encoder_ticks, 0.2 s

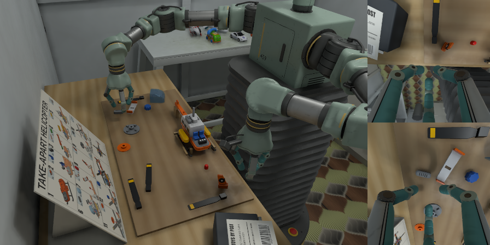R joints 87 33 -98 70 -118 96 39, 602 -251 69, 0 0 -100, -86 51 0, 50, tips 0 -33 146, 29 17 147, -28 17 146. L joints 99 65 -104 135 -123 100 -21, 350 292 124, 0 0 -100, 52 -86 0, 23, tips 0 19 147, 17 -10 147, -17 -9 146. Torso joints 352. Base. Camera 734 745 686, -31 -75 -58, -93 37 2
3037,2428,935,2847,704,3137,2488,50,0,-33,146,29,17,147,-28,17,146,3172,2793,863,3582,649,3188,1812,23,0,19,147,17,-10,147,-17,-9,146,352,0,0,2048

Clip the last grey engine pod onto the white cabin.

3014,2414,947,2765,701,3130,2563,50,0,-33,146,28,16,146,-28,17,147,3172,2793,863,3581,649,3188,1811,23,0,19,147,17,-9,147,-17,-9,147,352,0,0,2048
